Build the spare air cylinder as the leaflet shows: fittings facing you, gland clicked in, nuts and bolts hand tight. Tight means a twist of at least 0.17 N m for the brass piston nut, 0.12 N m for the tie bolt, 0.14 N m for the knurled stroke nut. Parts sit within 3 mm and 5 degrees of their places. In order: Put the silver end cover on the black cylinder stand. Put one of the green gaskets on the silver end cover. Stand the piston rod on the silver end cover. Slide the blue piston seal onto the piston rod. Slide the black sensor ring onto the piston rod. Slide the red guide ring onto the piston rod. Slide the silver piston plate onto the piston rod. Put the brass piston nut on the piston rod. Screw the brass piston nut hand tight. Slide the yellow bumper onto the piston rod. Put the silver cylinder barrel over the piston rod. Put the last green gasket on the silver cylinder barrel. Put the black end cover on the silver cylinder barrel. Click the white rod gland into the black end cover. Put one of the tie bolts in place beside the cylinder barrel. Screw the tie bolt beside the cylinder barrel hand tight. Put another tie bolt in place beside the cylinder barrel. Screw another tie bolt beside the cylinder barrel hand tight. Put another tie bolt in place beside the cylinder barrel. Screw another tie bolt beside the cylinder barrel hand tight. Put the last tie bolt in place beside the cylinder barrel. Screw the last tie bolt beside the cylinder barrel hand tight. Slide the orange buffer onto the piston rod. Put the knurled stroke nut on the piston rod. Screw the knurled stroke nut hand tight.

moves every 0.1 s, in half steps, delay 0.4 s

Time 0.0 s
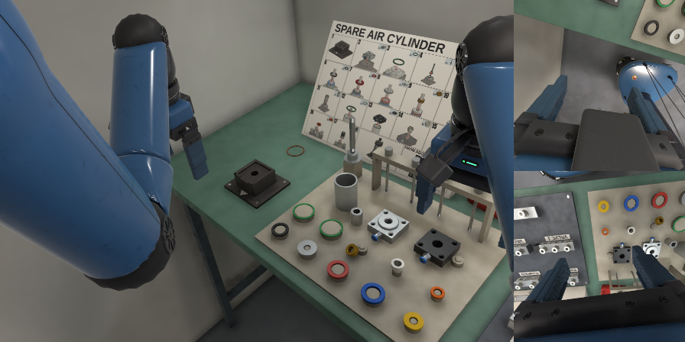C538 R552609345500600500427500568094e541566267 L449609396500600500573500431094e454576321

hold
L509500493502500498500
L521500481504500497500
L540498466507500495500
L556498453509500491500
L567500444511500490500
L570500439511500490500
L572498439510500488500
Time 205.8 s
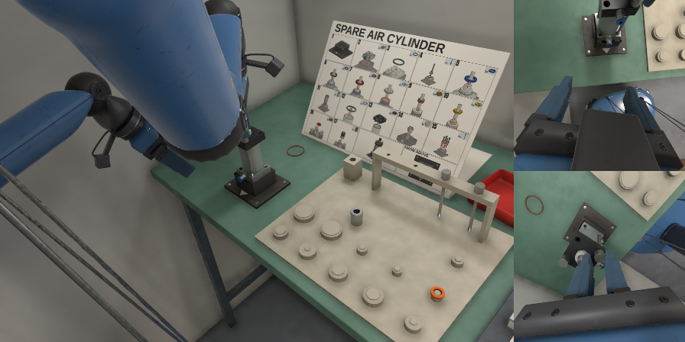C538 R475616429500600500507500400021e475559349 L442624420545587522545500411080e376566338

R500514500500472500500
hold
hold
R500498500500500500500
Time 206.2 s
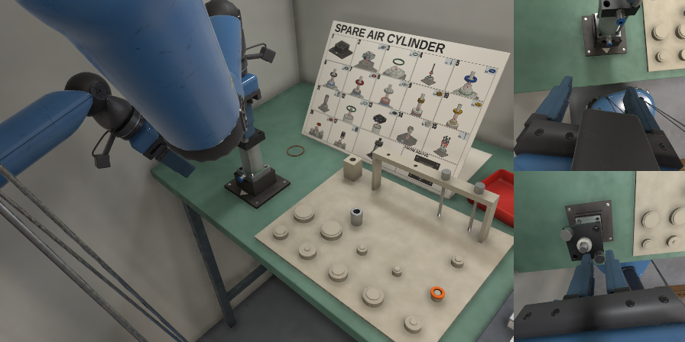C538 R475618429501600500579500438021e475559349 L442624420545587522545500411080e376566338

hold
R500500500500500500490
hold
hold
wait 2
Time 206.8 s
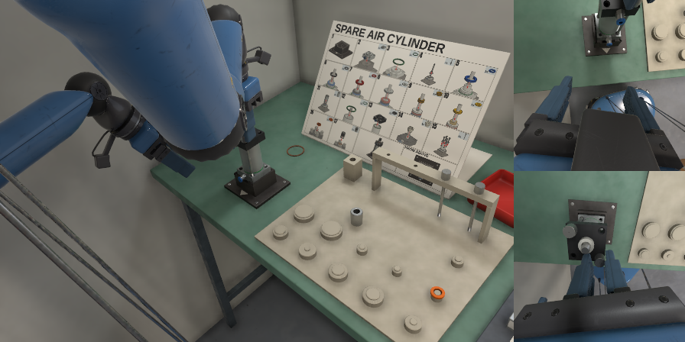C538 R475619429501600500583499445021e475559349 L442624420545586522545500411080e376566338

hold
R500500500500508500500
R500500500500548500495
R500500500500590500504
R500500500500610500500
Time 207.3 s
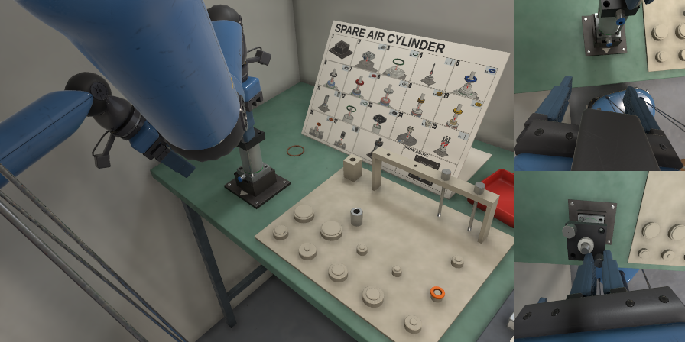C538 R475619429501600500583500445015e475559349 L442624420545587522545500411080e376566338

R500500500500614500500
R498500500500614500500
R498500500500614500500
R498500500500614500500
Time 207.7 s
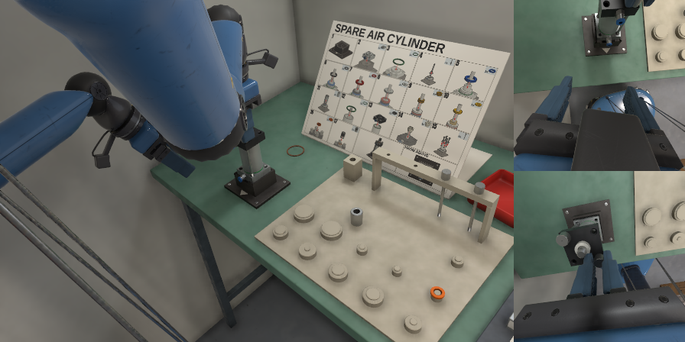C538 R475619429500600500550500413015e475559349 L442624420545586522545500411080e376566338

R498500500500612500500
R500500500500612500500
R500500500500614500500
R500500502500614500500
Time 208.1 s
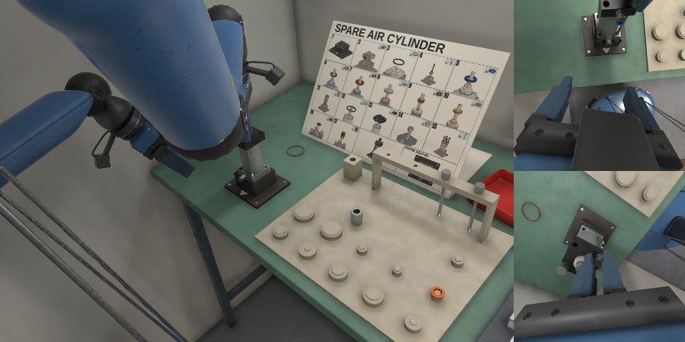C538 R475619429500600499466500406015e475559349 L442624420545587522545500411080e376566338

R500500502500614500500
R500500502500614500500
R500500502500614500500
R500500502500614500500
